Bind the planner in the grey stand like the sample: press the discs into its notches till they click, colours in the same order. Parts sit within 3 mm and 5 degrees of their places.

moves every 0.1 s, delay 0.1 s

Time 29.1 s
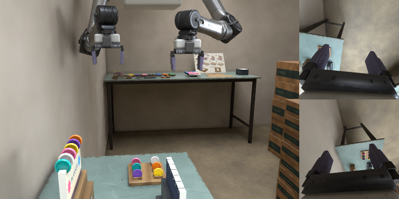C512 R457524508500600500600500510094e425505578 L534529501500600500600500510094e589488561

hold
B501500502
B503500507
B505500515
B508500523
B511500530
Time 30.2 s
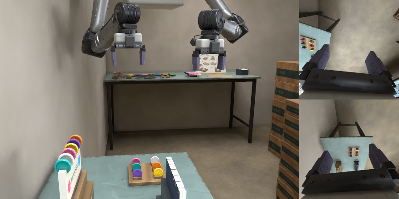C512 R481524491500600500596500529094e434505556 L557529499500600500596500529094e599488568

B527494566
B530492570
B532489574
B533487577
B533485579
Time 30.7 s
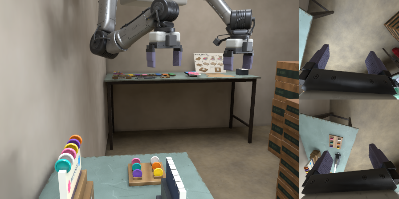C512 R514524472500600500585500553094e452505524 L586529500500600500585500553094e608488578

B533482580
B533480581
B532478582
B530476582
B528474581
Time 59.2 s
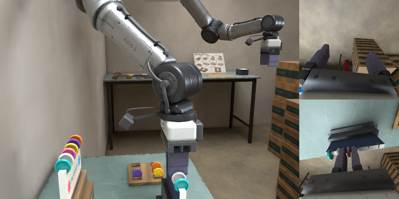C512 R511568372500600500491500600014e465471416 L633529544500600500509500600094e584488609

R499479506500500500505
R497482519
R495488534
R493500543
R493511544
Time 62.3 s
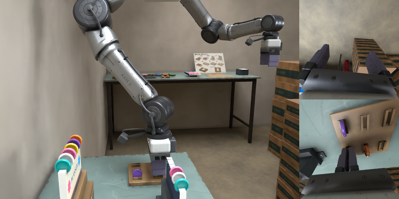C512 R504596420500600500491500600005e458486445 L633529544500600500509500600094e584488609

R500489500
R500479498
R501468490
R503460480e486478485
R505459470e490477478
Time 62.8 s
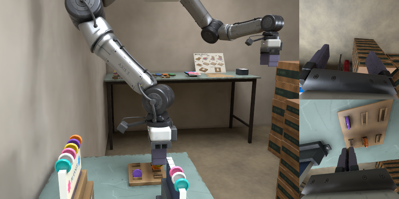C512 R504585417500600500491500600004e453481443 L633529544500600500509500600094e584488609

R506462463e495477472
R507466457e501479469
R507471454e506482469
R508478451e511486469
R508484450e515490471
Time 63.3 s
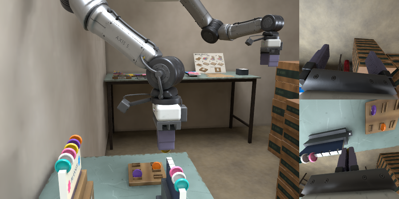C512 R508566395500600500490500600004e452469428 L633529544500600500509500600094e584488609

R507490456e516495476
R505495467e514498483
R503498483e508500491
Re503500497
R499501500
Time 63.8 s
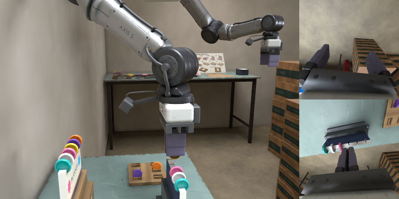C512 R511562378500600500490500600004e459466417 L633529544500600500509500600094e584488609

hold
R500502500
R500509500
R500516500
R500516501
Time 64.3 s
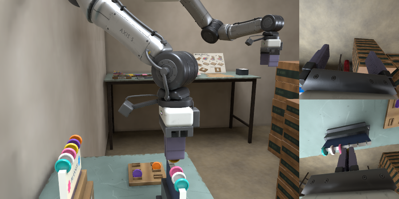C512 R510564378500600500491500600004e459467417 L633529544500600500509500600094e584488609

R500513500
R500512500
R500511500
R500508500
R500507500
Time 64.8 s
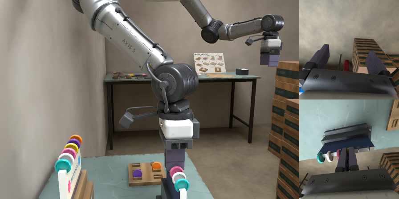C512 R511570378500600500491500600004e463471418 L633529543500600500509500600094e584488609

R500502500
R500497500
R500496500
hold
hold
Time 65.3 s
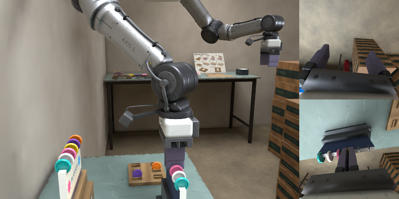C512 R510569378500600500491500600004e462470418 L633529544500600500509500600094e584488609

hold
R500502500
R500504500500500500510
hold
hold
R500501500
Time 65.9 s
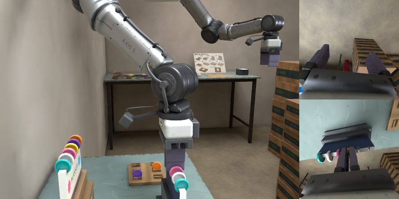C512 R510570378500600500491500600011e462471418 L633529544500600500509500600094e584488609

R500500500
R500494500
R499486500
R499480501
R497478506500500500505
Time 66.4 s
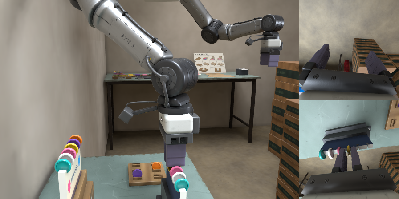C512 R510566378500600500491500600014e461469417 L633529544500600500509500600094e584488609

R490480519
R483484532e471492526
R479493540e470509546
R478503543e475515552
R478512542e481509543
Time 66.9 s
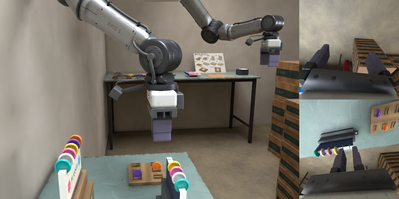C512 R503558392500600500490500600019e448465428 L633529544500600500509500600094e584488609

R479519539e487506533
R482526536e493509528
R484532533e498512526
R486536528e504516522
R488538523e508518518
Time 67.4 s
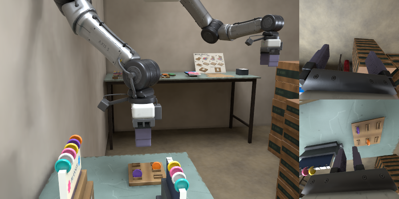C512 R493569411500600500490500600019e442470447 L633529544500600500509500600094e584488609

R491534517e510517513
R494527511e509514507
R497515505e506508503
Re502503501
hold
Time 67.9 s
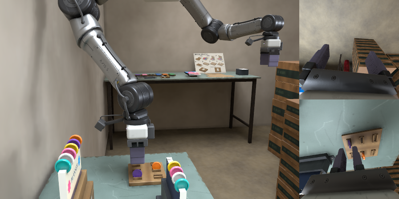C512 R489585419500600500490500600019e446478453 L633529544500600500509500600094e584488609

hold
R500517500
R500533500
R502527500
R500512500
hold
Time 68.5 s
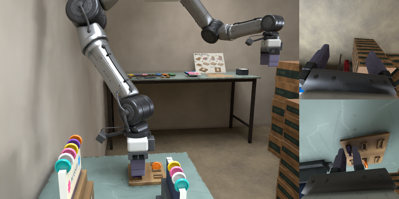C512 R489595419501600500490500600019e452483452 L633529544500600500509500600094e584488609

R500501500
R500500500500500500481
R500500500
hold
hold
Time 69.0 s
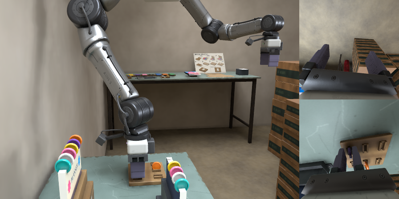C512 R489596419500600500490500600019e453484452 L633529544500600500509500600094e584488609

hold
hold
R500498500
R500491500
R500481499
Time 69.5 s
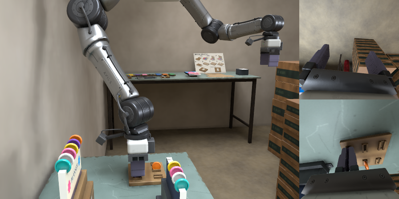C512 R489595419501600500490500600004e452484452 L633529544500600500509500600094e584488609

R501470497
R502462495e481479499
R506459490e484479495
R510459483e488481488
R515464475e495485480
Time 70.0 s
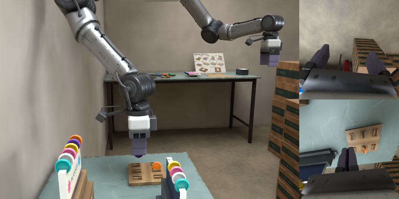C512 R490579417500600500490500600004e444474451 L633529544500600500509500600094e584488609

R519471469e503490474
R522478464e510496471
R524484461e515501470
R524490460
R524494461
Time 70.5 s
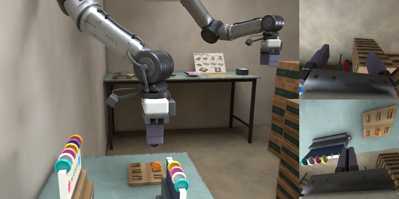C512 R502563397501600500490500600004e446470438 L633529544500600500509500600094e584488609

R520497467
R515498475
R507500487
hold
R499500501
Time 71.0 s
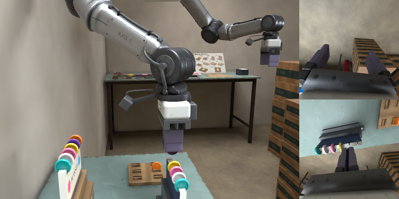C512 R510562383500600500490500600004e455472426 L633529544500600500509500600094e584488609

hold
R500501500
R500509500
R500517501
R501516501
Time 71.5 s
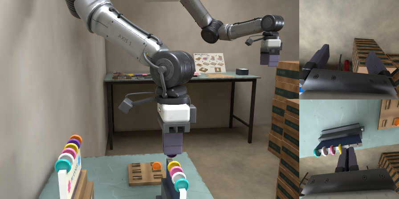C512 R510565384500600500490500600004e456473426 L633529544500600500509500600094e584488609

R500513500
R500512499
R500511500
R500507501
hold
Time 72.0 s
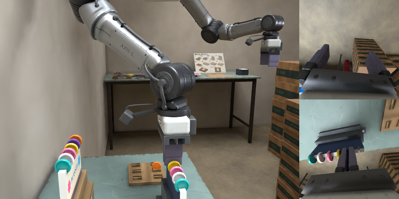C512 R510570384500600500490500600004e459476427 L633529544500600500509500600094e584488609

R500502501
R500497501
R500496501
hold
R500498499
hold
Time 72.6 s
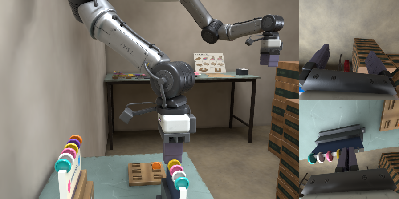C512 R510569384500600500490500600004e459475427 L633529544500600500509500600094e584488609

hold
R500500500
R500502500
R500504500500500500510
R500503500
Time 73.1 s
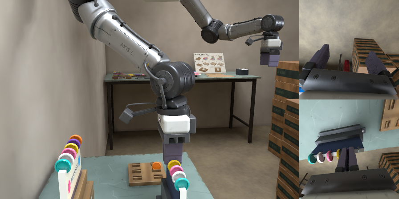C512 R510569384500600500490500600004e459476427 L633529544500600500509500600094e584488609

hold
hold
R500499500
R500493500
R500487501
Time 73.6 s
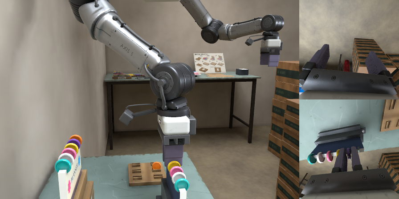C512 R510569384500600500490500600014e459476427 L633529544500600500509500600094e584488609

R499481503
R499477509500500500505
R496482526e481492515
R493492542e479497526
R492507550e483503531
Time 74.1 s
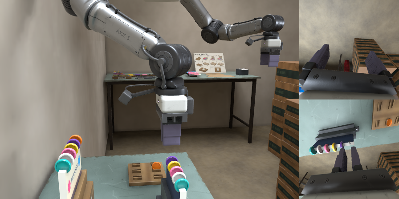C512 R509560392500600500490500600014e452471429 L633529543500600500509500600094e584488609

R493518549e489509532
R494527547e495514532
R493532545e500516532
R494535542e503517531
R494536538e506518528
